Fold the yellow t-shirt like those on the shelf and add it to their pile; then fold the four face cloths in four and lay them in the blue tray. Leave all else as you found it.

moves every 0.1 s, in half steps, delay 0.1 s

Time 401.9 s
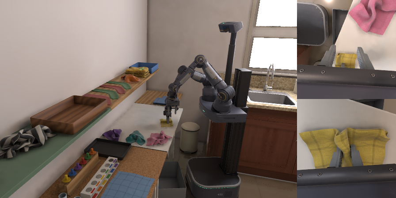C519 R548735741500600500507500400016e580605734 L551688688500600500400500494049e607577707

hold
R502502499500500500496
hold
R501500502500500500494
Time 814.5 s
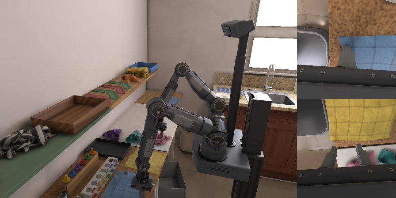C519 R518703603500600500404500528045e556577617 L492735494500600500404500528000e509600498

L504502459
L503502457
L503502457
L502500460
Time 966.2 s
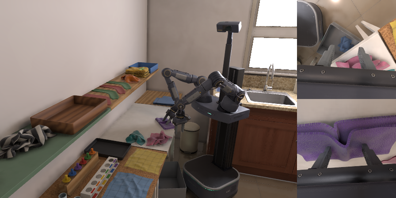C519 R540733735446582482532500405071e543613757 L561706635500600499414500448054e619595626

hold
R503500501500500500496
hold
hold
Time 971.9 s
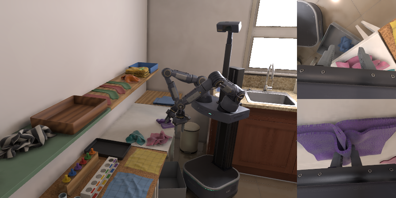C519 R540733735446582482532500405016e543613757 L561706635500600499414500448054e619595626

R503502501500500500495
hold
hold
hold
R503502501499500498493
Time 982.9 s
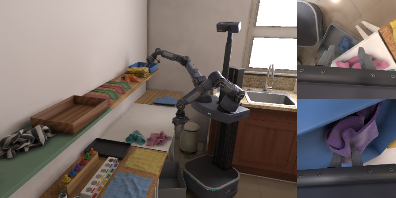C519 R488620847435576491468462413019e598596830 L561706635500600499414500448054e619595625

hold
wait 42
R503498501500500500509
hold
hold
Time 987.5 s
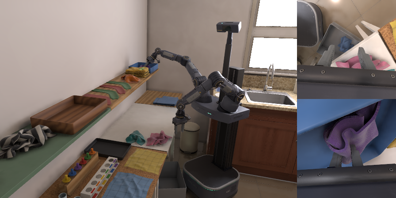C519 R488620847436576491468462413019e598597830 L561706635500600499414500448054e619595625

R504498498
hold
hold
R507494501500500500503
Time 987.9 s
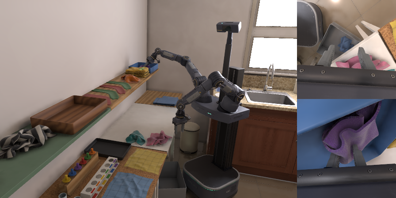C519 R488620847436576491468462413031e598597830 L561706635500600499414500448054e619595625

R513488505
R519480509500500500503
R522478510
R523476512500500500503
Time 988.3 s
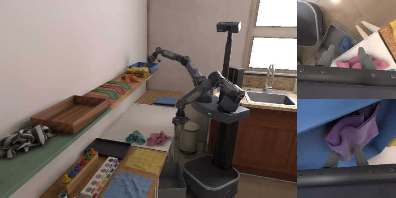C519 R491617849436576491468462413037e599596830 L561706635500600499414500448054e619595625

R525468518504500498500e501504502
R527460523508500499503e494518507
R528458525508500499500e483534512
R531458517509500496503e480530509
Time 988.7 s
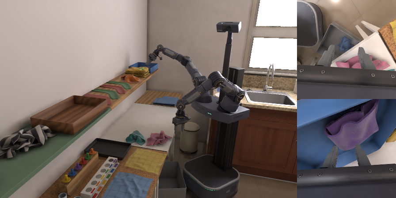C519 R495610853436577494468466412040e599599831 L561706635500600499414500448054e619595625

R533452490513500490500e487496495
R535442465520498485504
R536434452523498483500
R538440456522498484503
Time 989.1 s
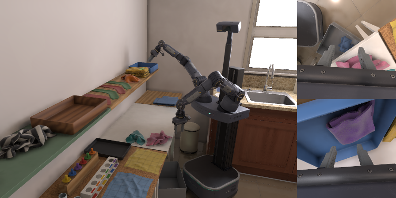C519 R503598847445583505466482408050e598594828 L561706635500600499414500448054e619595625

R537440458522498484500
R533448464518500486500
R518468477509500492500
R509490492503500497500
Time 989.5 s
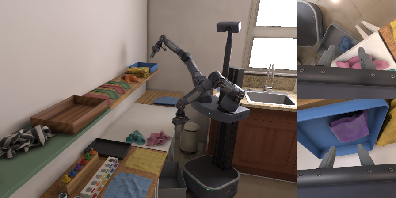C519 R507589841451586513465494406050e598585822 L561706635500600499414500448054e618595625

hold
hold
R523496473501498502497
R542492445504496505500
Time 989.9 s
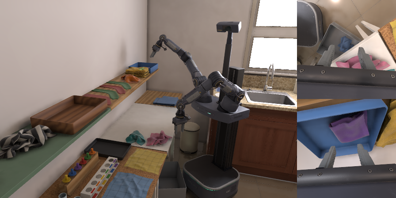C519 R508590840451586513466495406050e600585823 L561706635500600499414500449054e619595625

R555490431507496506500
R554492429504494505493
R554494429504494505500
R554492429504494505500
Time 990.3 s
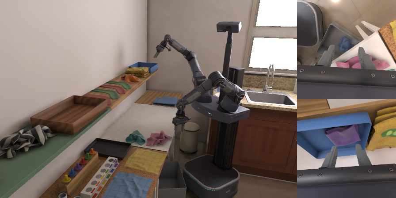C519 R519588826448584515469498405042e613584826 L561706635500600499414500448054e619595625

R554490429504494505500
R553496430503494503500
R539530438503492501500
R523564442500490500497
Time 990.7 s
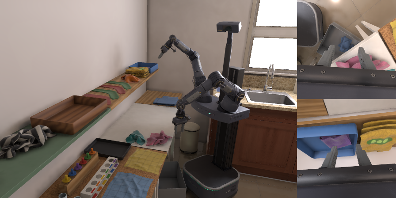C519 R528589812445582516473500404042e621585827 L561706635500600499414500448054e618595625

R517584447500488500500
R514588446498488501500
R516586445498486501500
R517586447499486498500
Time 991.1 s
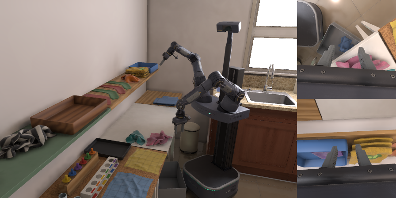C519 R531609800443582510483500402039e624592832 L561706635500600499414500448054e618595625

R517584447500488500500
R517584447500488500500
R517582447500488500500
R517584447499486498500e492526512
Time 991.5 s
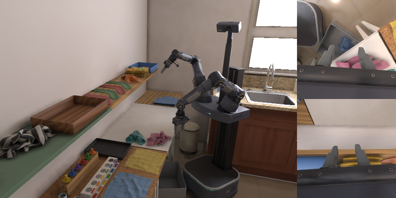C519 R533625790443582506490500401039e625597835 L561706635500600499414500448054e618595625

R515584448498488501500e489524511
R514584446498488501500e484520509
R514576442500486500500e476508504
R513568438500484500500e468504501
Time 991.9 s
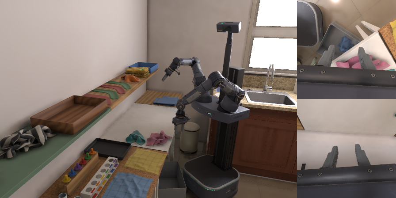C519 R535643779442582501499500400039e622601836 L561705635500600499414500448054e619595625

R510564437500482500500e462498497
R510566437500482500500e454498494
R510566437500484500500e447496492
R512566436500484500500e439500489
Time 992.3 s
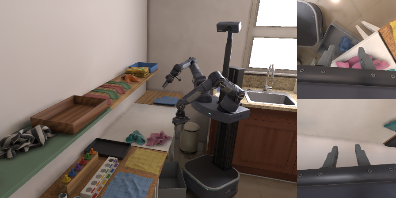C519 R537657766443582494511500401039e613600835 L561706635500600499414500448054e618595625

R512566436500482500500e431504486
R510564437499482498500e422514485
R509566435499482498500e412526483
R510560441498484501500e418538481
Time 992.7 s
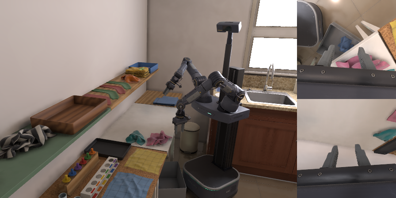C519 R538670753445582487523500403039e597603832 L561705635500600499414500448054e619595626

R510540461
R506514484500496500500
hold
hold
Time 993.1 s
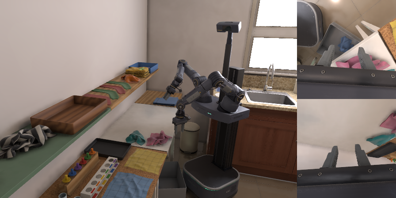C519 R539676748445582484527500404039e590606831 L561706635500600499414500449054e619595626

hold
R501496502
R497492503499504503500
R491486504498506505500e505484496
R485480506497508508500e509470492
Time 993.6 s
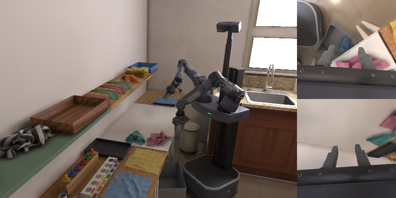C519 R538675749444581485526499403039e591605830 L561706635500600499414500448054e619595625

R480472509495510509500e516460491
R477464512494514511500e519456490
R472458512492516512500e523450483
R468452512491516515500e527442477
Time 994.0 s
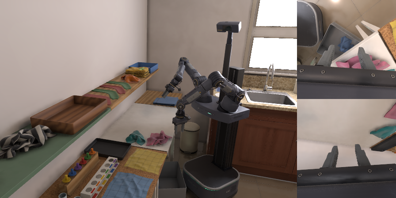C519 R533669751438577486518497402039e595596828 L561706635500600499414500449054e618595625

R467446510492516517500e529436472
R466442508492514517500e531432465
R467440503490514517500e531426456
R469438498487512516500e532426447
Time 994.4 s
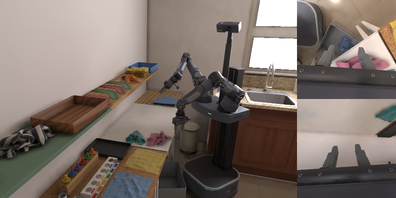C519 R525657753427568489507492401039e601582821 L561705635500600499414500448054e619595626

R471438493487512516500e532424438
R474440485489510515500e531424426
R476446475490506513500e527428417
R482456468491504508500e523432407
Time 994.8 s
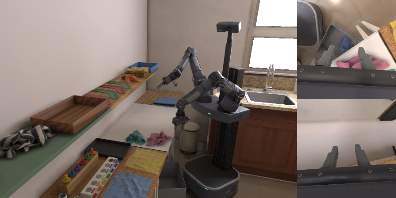C519 R519645750420559490501484401039e607567806 L561706635500600499414500448054e619595626

R485466461489502505500e518438399
R489480455491500499500e513446392
R492494451491500495500e506454387
R497508447494498492500e500464378
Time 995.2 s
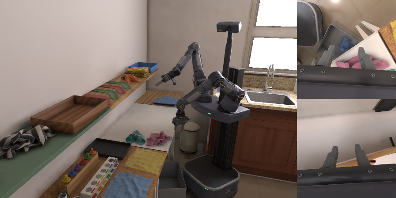C519 R516641742419558487500479402039e610555785 L561706635500600499414500448054e619595626

R499520437497494488500e493474377
R501528426506486489500e487486377
R500536413512478488500e477498379
R504548403519470488500e471508382
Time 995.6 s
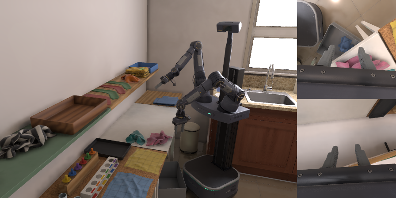C519 R515646729425564483505479402039e608552760 L561706635500600499414500448054e619595626

R514562405521468482500e466516390
R523580412522468480500e460524397
R532592421522468475500
R539600438521472474500
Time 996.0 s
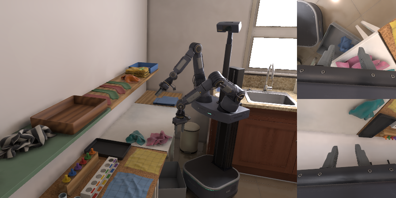C519 R518661709439576478525492403039e600557738 L561706635500600499414500448054e619595626

R543600449519476472500
R546600461518480471500e455544435
R548596471516484471500e457546445
R549588481515486474500e461544454
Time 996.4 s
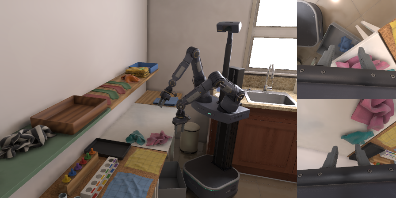C519 R528684699461590482540499408039e592565724 L561706635500600499414500448054e619595626

R548578486514488477500e465542458
R544566490511490480500e471536467
R539556494509492481500e476534473
R530542500507494486500e481528480
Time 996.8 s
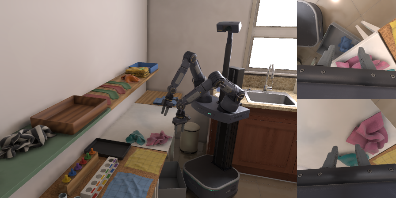C519 R536699696477596488547500412039e586573716 L561706635500600499414500448054e619595626

R522528500504496490500
R515516500502498495500
R507506501501500497500
hold
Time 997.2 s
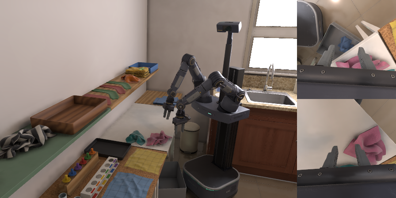C519 R540703696482598490548500412039e584576714 L561706635500600500414500448054e619595626

hold
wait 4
R501500502
hold
hold
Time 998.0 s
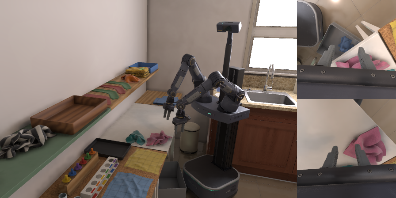C519 R539703696482598490548500412039e584576714 L561706635500600500414500448054e619595626

R501498502
R498500501
R477520486500496500500
R454546468500492500500
R437564459500492500500
